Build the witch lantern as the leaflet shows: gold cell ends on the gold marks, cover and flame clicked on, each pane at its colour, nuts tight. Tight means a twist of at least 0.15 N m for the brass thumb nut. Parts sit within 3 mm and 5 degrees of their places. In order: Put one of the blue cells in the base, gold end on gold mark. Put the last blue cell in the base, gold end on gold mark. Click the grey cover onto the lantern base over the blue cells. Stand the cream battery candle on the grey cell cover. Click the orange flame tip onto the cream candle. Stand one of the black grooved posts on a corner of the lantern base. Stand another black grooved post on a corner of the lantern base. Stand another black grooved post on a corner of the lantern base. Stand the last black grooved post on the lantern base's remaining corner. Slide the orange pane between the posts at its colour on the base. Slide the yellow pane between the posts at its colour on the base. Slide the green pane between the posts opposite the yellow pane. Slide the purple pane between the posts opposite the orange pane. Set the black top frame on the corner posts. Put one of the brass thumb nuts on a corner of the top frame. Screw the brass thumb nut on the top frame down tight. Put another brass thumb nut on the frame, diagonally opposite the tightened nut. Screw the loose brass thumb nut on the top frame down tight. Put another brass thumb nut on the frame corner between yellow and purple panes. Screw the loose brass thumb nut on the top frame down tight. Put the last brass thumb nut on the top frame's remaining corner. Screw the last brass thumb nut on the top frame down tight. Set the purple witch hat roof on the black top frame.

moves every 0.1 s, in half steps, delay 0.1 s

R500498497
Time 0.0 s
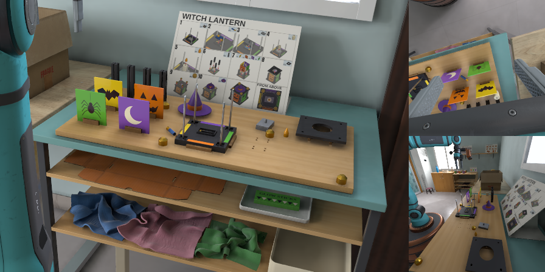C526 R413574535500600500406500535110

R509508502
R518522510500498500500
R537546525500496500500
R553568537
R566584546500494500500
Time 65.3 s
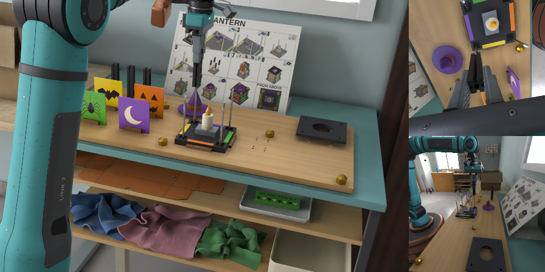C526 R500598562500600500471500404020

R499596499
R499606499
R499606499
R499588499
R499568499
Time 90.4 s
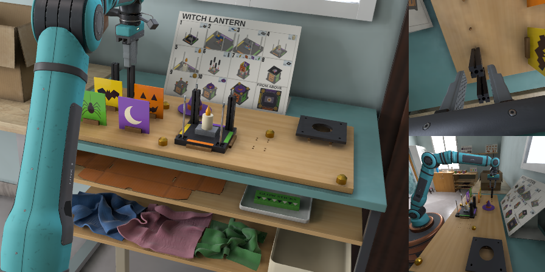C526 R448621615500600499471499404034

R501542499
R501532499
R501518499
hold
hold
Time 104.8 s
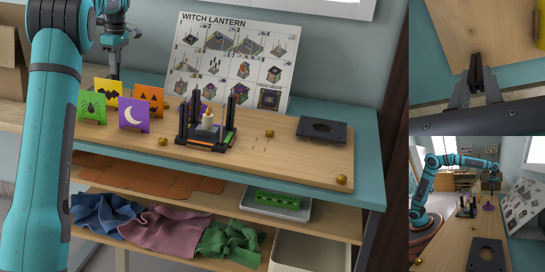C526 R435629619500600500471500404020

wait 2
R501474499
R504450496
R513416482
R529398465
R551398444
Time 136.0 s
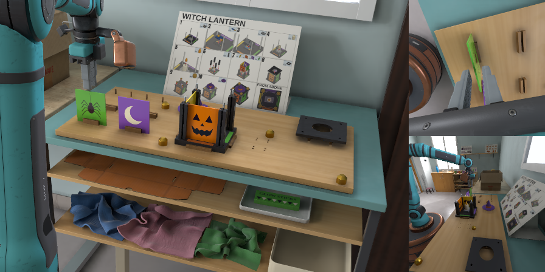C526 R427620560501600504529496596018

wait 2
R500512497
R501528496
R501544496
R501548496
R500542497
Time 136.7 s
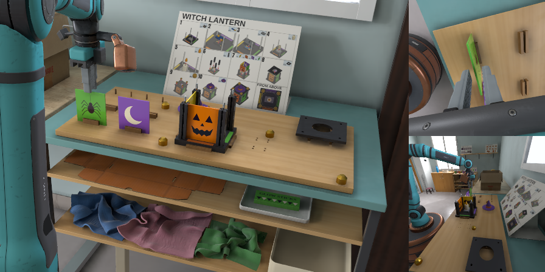C526 R427623560501600504529496596018

R500532497
R500520497
hold
hold
hold
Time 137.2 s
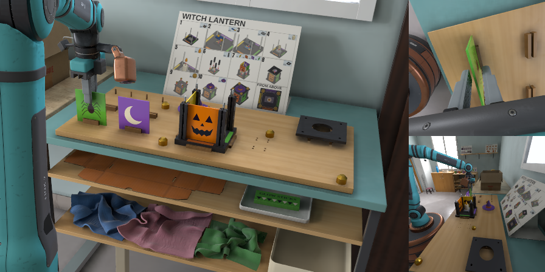C526 R427630559501600504529496596018

hold
R501498499500500500482
hold
hold
hold
hold
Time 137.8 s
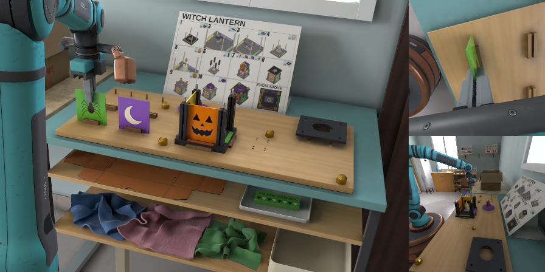C526 R427630559501600504529496596002

hold
R501472499
R506444497
R517406494500492500500
R533384490500484500500
R562378486500470500500
R590390481500458500500
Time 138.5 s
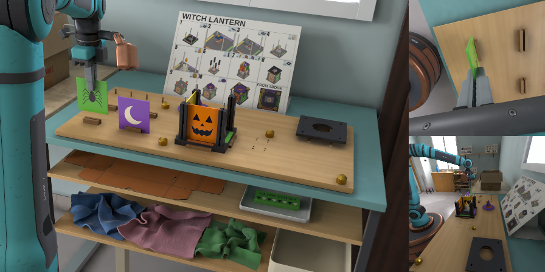C526 R429619559501600504526496597002

R615412477499446501500
R630432472497440500500
R640450470499434499500
R644462469499432499500
R647470469499430499500
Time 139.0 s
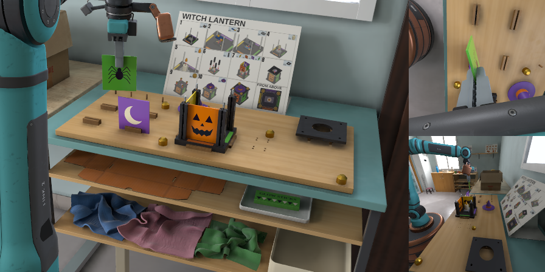C526 R451602555499600503490497599002

R647472469499430499500
R649474470498430496500
R649472470498430496500
R649474470498430496500
R649476470500430497500
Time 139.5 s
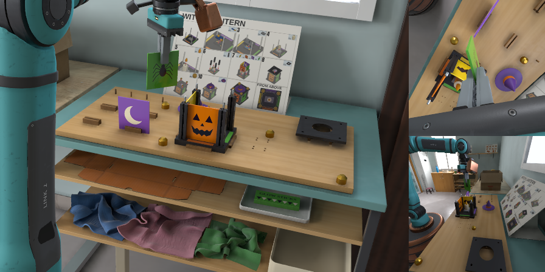C526 R480596550499600502444498583002

R650480468500430497500
R647486469500432497500
R639502472498436496500
R622518476498442496500
R587532482500458497500
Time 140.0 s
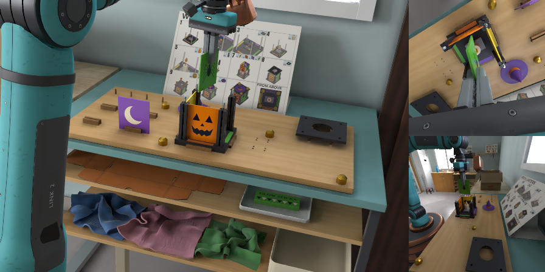C526 R510593544499600501412499548002

R552538488500474497500
R522530493
hold
hold
R499498499500500500500
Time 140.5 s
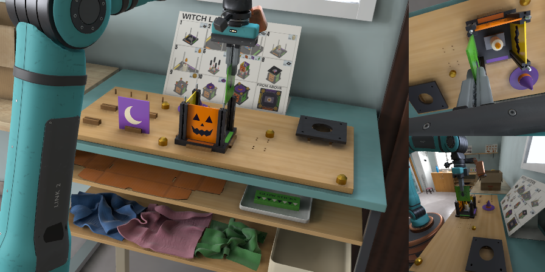C526 R522599542501600500405501530002

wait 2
R497506500
R496512499
R496518499
R497516497
R499510499
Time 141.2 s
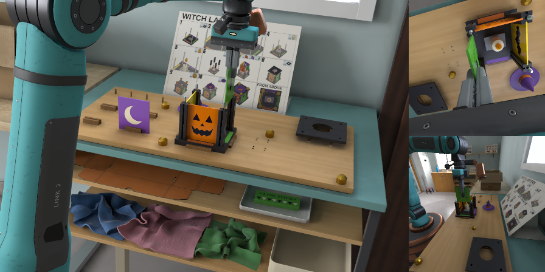C526 R522601542501600500405501530002

hold
R499500499
hold
hold
hold
hold
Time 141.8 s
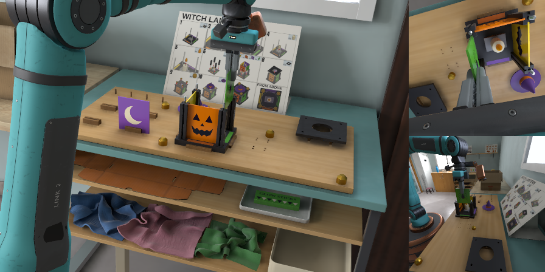C526 R522603542501600500405501530002

R496498499
hold
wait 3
R497520500
R497546500
R499578499
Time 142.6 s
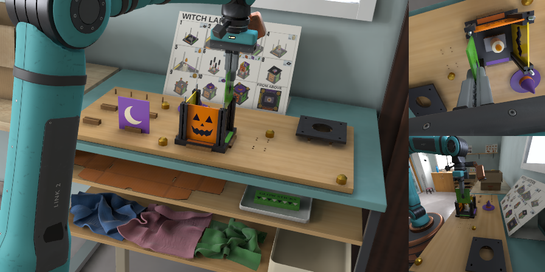C526 R521603542501600500405501530002

R499594499
R497596497
R497584497
R499562499
R499542499
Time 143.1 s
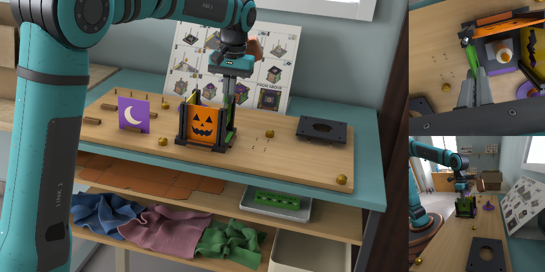C526 R521621542501600500405501530002

R499524499
hold
hold
hold
R499500499500500500512
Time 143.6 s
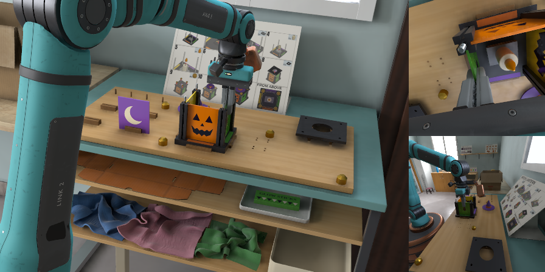C526 R521626542501600500405501530002

hold
hold
hold
hold
hold
R499476499
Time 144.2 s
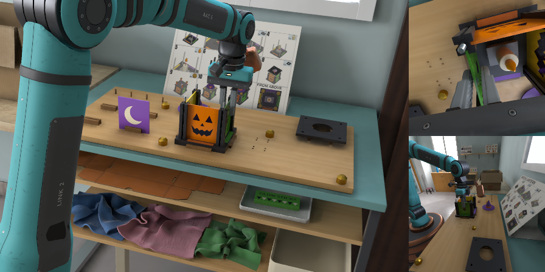C526 R521627542501600500405501530014

R496452499500502500500
R483418501500510500500
R468400503500522500500
R437406507501544501500
R407424510501564501500
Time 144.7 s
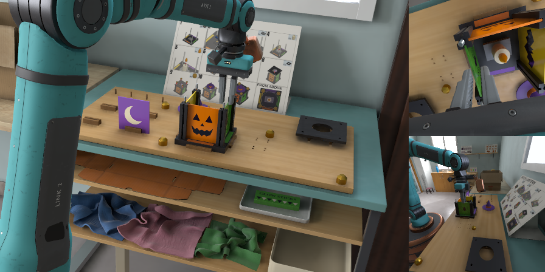C526 R519617542500600500406500534014

R383454513501580501500
R369476516501590501500
R365492518501594501500
R363498517503596503504
R363500517503596503500
